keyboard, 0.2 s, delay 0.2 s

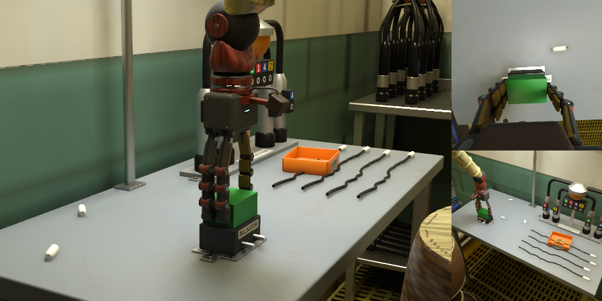R 11 306 995, 0 100 0, 48 0 87, 82. Base. Camera 1259, 0 22 98, 100 -1 0

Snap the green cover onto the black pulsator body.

> f1 x8
